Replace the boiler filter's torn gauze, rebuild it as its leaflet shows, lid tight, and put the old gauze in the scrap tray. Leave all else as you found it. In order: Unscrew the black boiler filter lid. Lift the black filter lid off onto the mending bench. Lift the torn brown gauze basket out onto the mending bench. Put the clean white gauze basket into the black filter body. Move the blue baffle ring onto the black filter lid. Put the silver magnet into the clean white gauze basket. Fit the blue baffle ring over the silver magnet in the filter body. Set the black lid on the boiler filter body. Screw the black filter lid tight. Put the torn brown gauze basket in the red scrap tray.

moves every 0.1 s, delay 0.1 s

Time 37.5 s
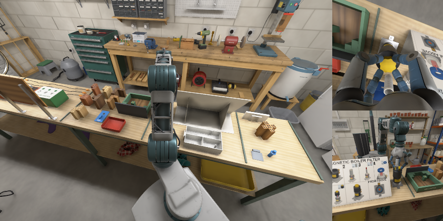C545 R497636415500600500575500434040t500472658i529500657m500531657r470500657e498561344

R500500500500499500500t500523489i468500483m500465482r533500482
R500499500500492500500t500525487i465500480m500462479r536500479
R500498500500483500500t500526486i464500478m500461477r538500477
R500498500500467500500t500521490i471500484m500468483r531500484
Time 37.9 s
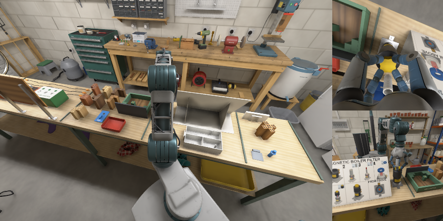C545 R497636415500600500578500438038t500473657i529500657m500530657r471500657e498561344

R501498500501452500500
R501498500501445500500t500523488i467500481m500464480r534500480
R501499500500443500500t500526486i464500478m500461477r538500477e510497500
R501499500500443500500
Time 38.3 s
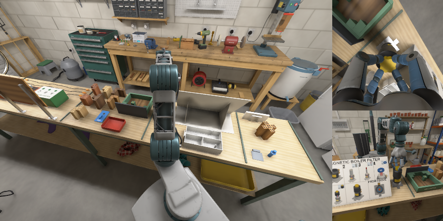C545 R497636415500600500600500494038t500473657i529500657m500530657r471500657e499560344

R501499501500443501500
R501499501500444501500
R501499501500443500500
R501499501500443500500
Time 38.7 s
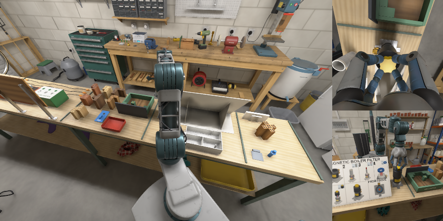C545 R497636415500600500572500569038t500473657i528500657m500530657r471500657e503559344

R501499501500444500500
R501499502500444500500
R500499502500443500500
R499499502500443501500
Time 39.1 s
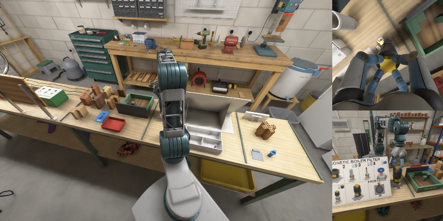C545 R498636415500600500499500600038t500473657i528500657m500530657r471500657e506559344

R499499502500443500500
R499500501500443500500
R499500501500443500500
R499500501500443500500
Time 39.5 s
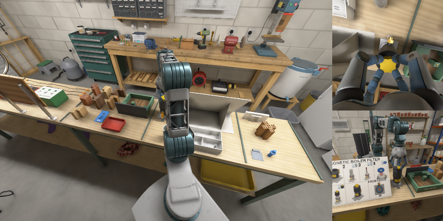C545 R498636415500600500426500567038t500473657i528500657m500530657r471500657e509558345

R499500501500443500500
R499500501500443500500
R499500501500443500500
R499500500500443500500
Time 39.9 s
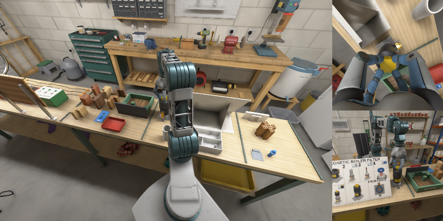C545 R498636415500600500400500491038t500473657i528500657m500530657r471500657e512559345

R499500500500443499500
R499500500500443499500
R499500500500444500500
R499500499500444500500
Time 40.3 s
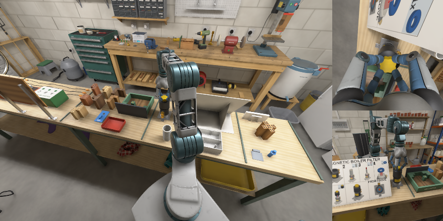C545 R498636415500600500439500420038t500473657i528500657m500530657r471500657e515559346

R499501499500447500500
R499501499500466500500
R500501499500487500500
hold
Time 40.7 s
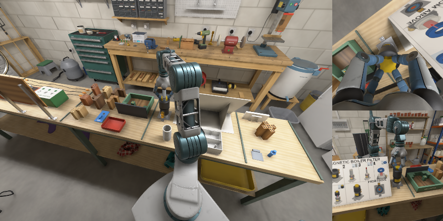C545 R497636415500600500504500400038t500473657i528500657m500530657r471500657e517560347

hold
R500500499t500519491i471500485m499469485r529500485
Rt500507497i490500496m500489496r511500496
R499500499t500499500i501500500m500501500r499500500
R499500499500503500500t500497500i503500500m500503500r497500500
R500500499500509500500t500496500i504500500m500505500r495500500
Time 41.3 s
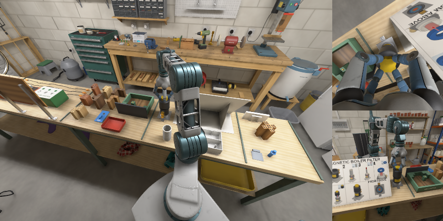C545 R497636415500600500506500400042t500471657i531500657m500531657r470500657e517560347

R500500499500517500500t500493500i506500500m500506500r494500500
R500500500500531500500t500493500i506500500m500504500
R500500500500544500500t500496500i503500500
R500500500500551500500t500499500r499500500
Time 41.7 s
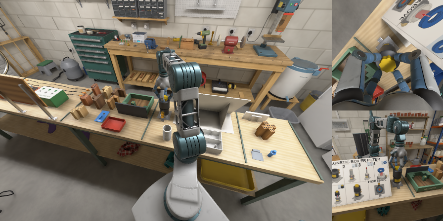C545 R497636415500600500473500404055t500463657i537500657m500537657r464500657e516560346

R500500500500553500500
R500500500500553500500
R500500500500552499500
R500499500500552499500
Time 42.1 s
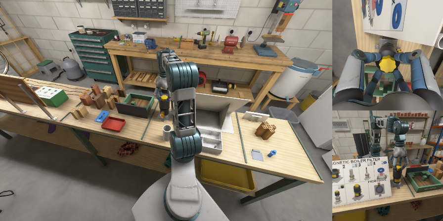C545 R497636415500600500414500449055t500463657i537500657m500537657r464500657e514559345

R500499500500552500500
R500500500500552500500
R500500500500553500500
R499500500500553500500
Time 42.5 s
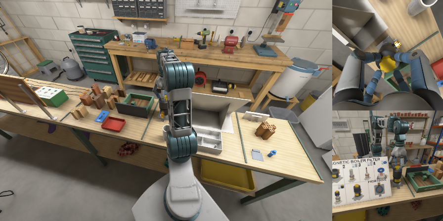C545 R497636415500600500403500523055t500463657i537500657m500537657r464500657e511559345

R500500500500552500500
R500500500500552500500
R500500500500552500500
R500500499500552500500
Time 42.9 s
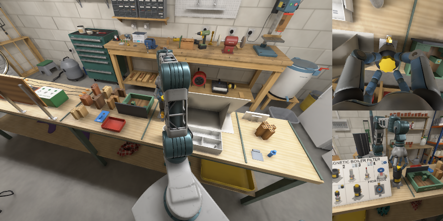C545 R497636415500600500438500578055t500463657i537500657m500537657r464500657e507559345

R500500499500552500500
R500500500500552500500
R500500500500552500500
R500500500500553500500e498501500
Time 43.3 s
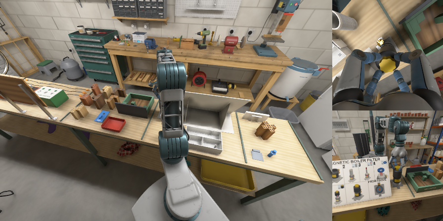C545 R497636415500600500518500598055t500463657i537500657m500537657r464500657e505559344

R500500500500553500500
R500500501500552500500
R499500500501552500500
R500500500501552500500
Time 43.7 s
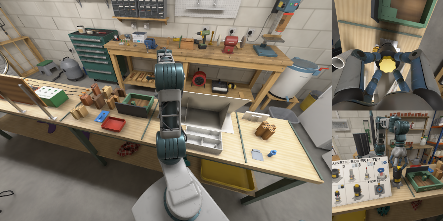C545 R497636415500600499581500558055t500463657i537500657m500537657r464500657e503559344

R501500500500549500500
R501500500500531500500
R500500500500512500500
hold
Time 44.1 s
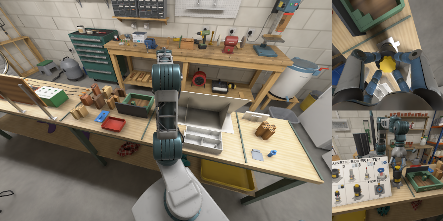C545 R497636415500600500600500506055t500463657i537500657m500537657r464500657e501559344

hold
hold
Rt500504500i496500500m500495500r504500500
hold
Rt500504500i496500500m500495500r504500500
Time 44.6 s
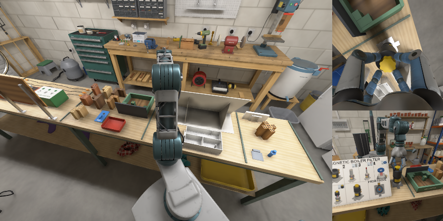C545 R497636415500600500600500506051t500465657i535500657m500535657r465500657e501559344

Rt500504500i496500500m500495500r504500500
Rt500504500i496500500m500495500r504500500
Rt500504500i496500500m500499500r504500500
Rt500499500i496500500r499500500
Rt500509497i487500495m500484494r514500495
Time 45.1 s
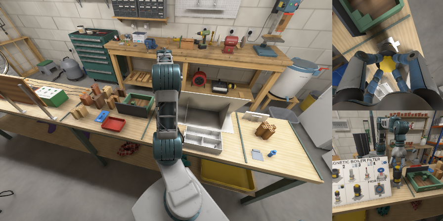C545 R497635415500600500600500506043t500469658i531500658m500531658r469500658e501559344

Rt500519491i473500486m500469485r528500486
Rt500526486i463500477m500460476r539500477
R499499500500496500500t500525487
R499498500500489500500
R500498500500476500500t500524488i464500479
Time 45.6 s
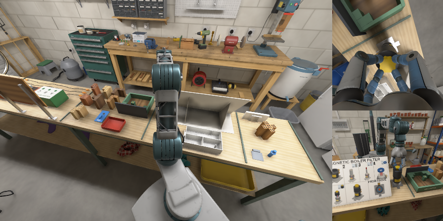C545 R497636415500600500599500510038t500472656i528500656m500529657r471500657e501559344

R500498500500460500500
R500498500500451501500
R500498500500448501500
R500498500500447501500
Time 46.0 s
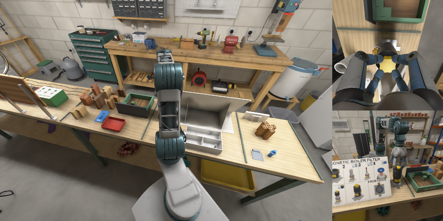C545 R497636415500600500578500563038t500472656i528500656m500529657r471500657e502559344

R500498500500447500500
R500498500500447500500
R500498500500448500500
R500499500500448501500
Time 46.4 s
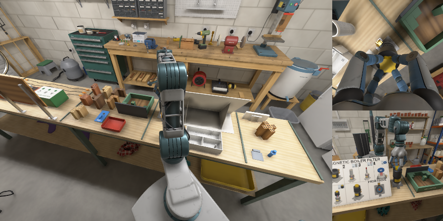C545 R498636415500600500512500599038t500472656i528500656m500529657r471500657e505559344

R499499500500447501500
R499499500500447500500
R499499500500447500500
R499499500499448500500
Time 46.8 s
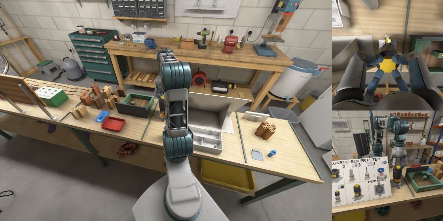C545 R497635415500600501440499580038t500472656i528500656m500529657r471500657e508558344

R499499500499448500500
R499499500500447500500
R499499500500447500500
R499499500500447500500
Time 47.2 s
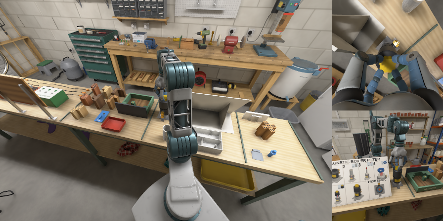C545 R497635415500600500403500526038t500472656i528500657m500529657r471500657e511559345

R499499500500447500500
R499499500500447500500
R499499500500448500500
R499500500500448500500
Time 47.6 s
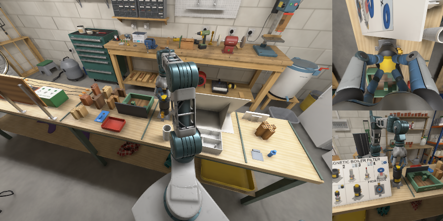C545 R497635415500600500418500443038t500472656i528500657m500529657r471500657e514559346

R499500500500447500500
R499500500500447500500
R499500500500447500500
R499500500500459500500
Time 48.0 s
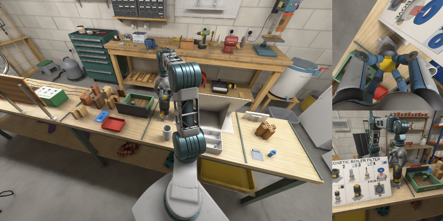C545 R497635415500600500480500402038t500472656i528500657m500529657r471500657e516560346

R499500500500479500500
hold
hold
hold
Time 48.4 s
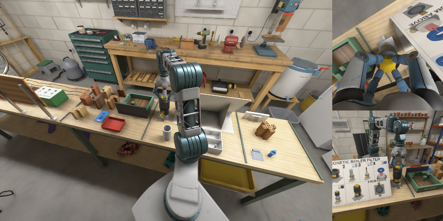C545 R497635415500600500508500400038t500472656i529500657m500529657r471500657e517560347

Rt500512495i480500491m500479490r520500491
R499499499t500501500i501500500m500499500r501500500
R499499499500502500500t500498500i502500500m500502500r498500500
R499499500500503500500t500496500i504500500m500504500r496500500
R500500500500509500500t500496500i503500500m500504500r496500500
R500500500500517500500r497500500
R501500499500531500500t500499500
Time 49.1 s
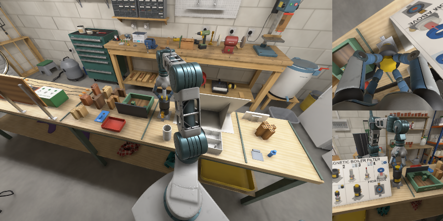C545 R497635415500600500503500400047t500467657i533500657m500533658r468500657e517560346

R500500499500544500500i501500500m500502500r499500500
R500500500500551500500t500499500i502500500r498500500
R501500501500553499500t500498500
R501500500500553499500r498500500
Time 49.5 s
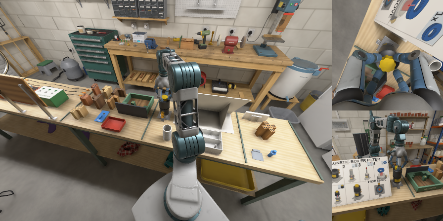C545 R497635415500600500448500415050t500466657i535500657m500535658r466500657e515559346

R500500500500553500500i501500500
R500500500500552500500t500499501m500501500
R500500500500552500500
R499500500500552500500
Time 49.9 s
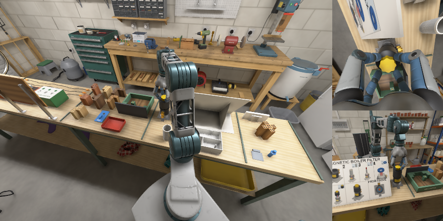C545 R498635415500600500403500475053t500464657i536500657m500536658r464500657e512559345

R499500500500552500500
R500500500500552500500
R500500500500553500500
R500500500500553500500
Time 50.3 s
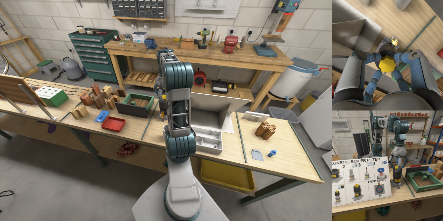C545 R497635415500600500412500548054t500464658i536500657m500537658r464500657e509559345

R500500500500552500500
R500500500500552500500
R500499499500552500500
R500499499500552500500
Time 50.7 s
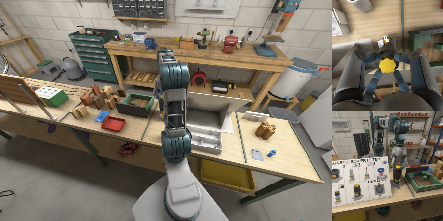C545 R497635415500600500470500595054t500464658i536500657m500537658r464500657e506559344

R500500500500552500500
R500500501500552500500
R500500500500552500500
R500500500500553500500
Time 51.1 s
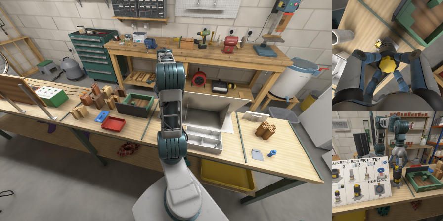C545 R497635415500600500544500590054t500464658i536500657m500537658r464500657e503559344

R500500500500553500500
R500500500500552500500
R500500500500548500500
R500500500500531500500
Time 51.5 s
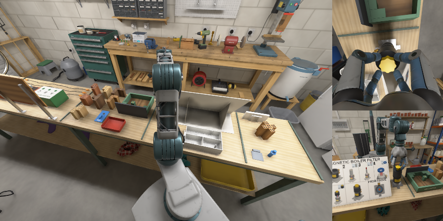C545 R497635415500600500594500534054t500464658i536500657m500537658r464500657e501559344

R500500500500512500500
hold
hold
hold
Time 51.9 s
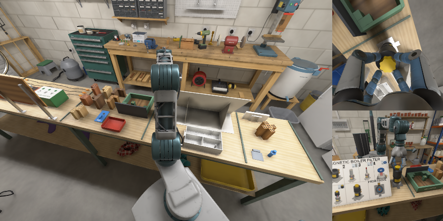C545 R497635415500600500600500507054t500464658i536500657m500537658r464500657e500560344

Rt500506500i496500500m500494500r504500500
hold
Rt500506499i496500500r504500500
Rt500506499i496500500m500494499r504500500
Rt500505500i496500500m500499500r504500500
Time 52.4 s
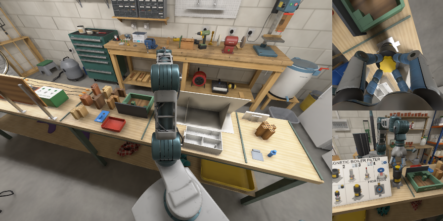C545 R497635415500600500600500508044t500469658i533500657m500532658r467500657e500560344

Rt500499500i496500500r504500500
Rt500504498i494500498m500492497r506500498
Rt500515493i479500491m500476489r521500491
Rt500524488i466500481m500463480r534500481
Rt500526486i463500477m500460476r537500477
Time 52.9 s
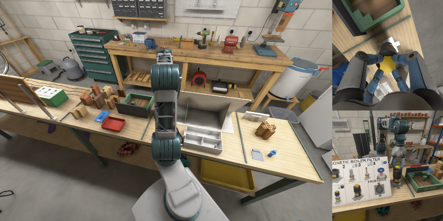C545 R497635415500600500600500508039t500472657i529500657m500530657r471500657e500560344

R500499500500496500500i463500478r537500478
R500498500500489500500t500525487i464500478m500461477
R500498500500475500500
R500498500501459500500
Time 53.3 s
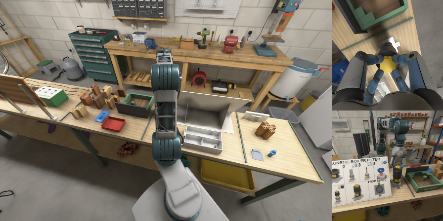C545 R497635415500600499598500519038t500472656i528500657m500529657r471500657e500560344

R500498500500449501500e510497500
R500498500500445501500
R500498500500444500500
R500498500500445500500
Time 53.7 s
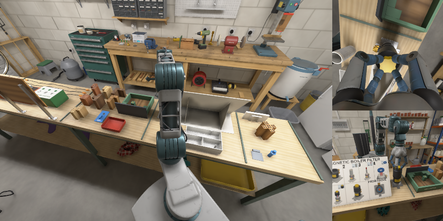C545 R497635415500600500568500573038t500472656i528500657m500529657r471500657e503559344

R500499500500445500500
R500499501500444501500
R499499501500444500500
R499499501500445500500
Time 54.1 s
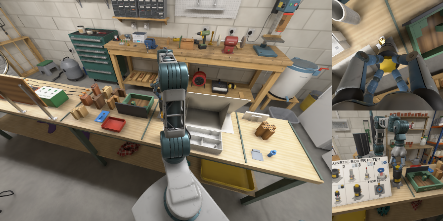C545 R498635415500600500484500599038t500472656i528500657m500529657r471500657e506558344

R499499500500445500500
R499499500499445500500
R499499500499444500500
R499499500500444500500
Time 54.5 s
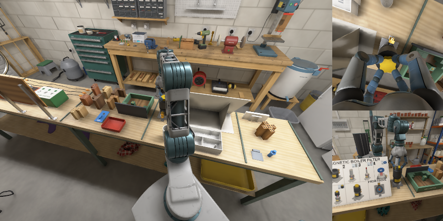C545 R498635415500600500418500558038t500472656i528500657m500529657r471500657e509558344

R499499500500445500500
R499499500500445500500
R499500500500444500500
R499500500500444500500
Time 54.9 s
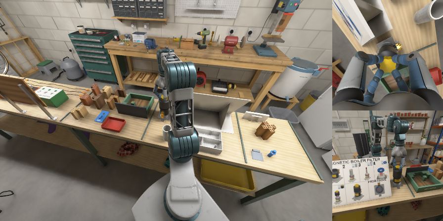C545 R498635415500600500402500481038t500472656i528500657m500529657r471500657e512559345

R499500500500445500500
R499500500500445500500
R499498499500457500500
R499496499500478500500
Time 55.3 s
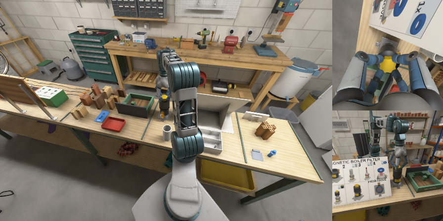C545 R497635415500600500444500417038t500472656i528500657m500529657r471500657e515559346

R499495500
R500496500
hold
R501500500
